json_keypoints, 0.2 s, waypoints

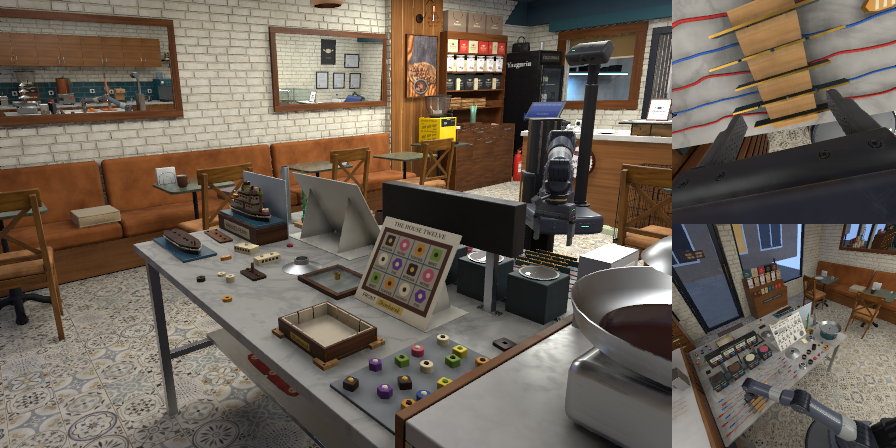R 680 -230 90, 1 0 -100, -69 -72 0, 96. Base. Camera 2209 -799 561, -96 -9 -26, -8 100 -3
{"arm": {"points": [679.5, -230.3, 210.3, 720.2, -188.5, 90.5, 640.0, -272.3, 90.1]}, "base": [0.0, 0.0, 0.000]}

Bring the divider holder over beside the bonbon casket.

{"arm": {"points": [682.1, -234.3, 188.5, 722.7, -192.5, 68.7, 642.4, -276.2, 68.3]}}
